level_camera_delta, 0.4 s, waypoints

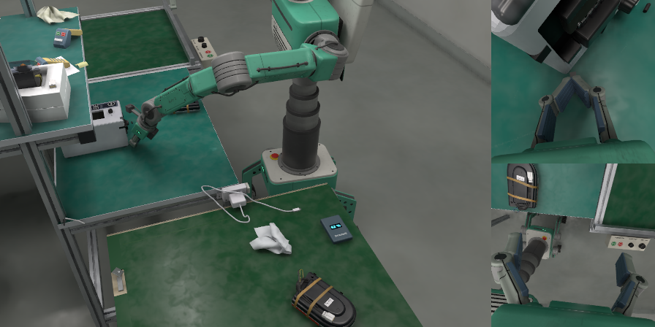R -296 720 1804, 0 100 0, -19 0 98, 116. L -419 1050 1337, -52 83 22, 39 0 92, 0. Base. Camera 1070, -1 65 76, 100 1 0

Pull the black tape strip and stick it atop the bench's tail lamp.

R500500500500500500500 L517483492500500500500 B500500500
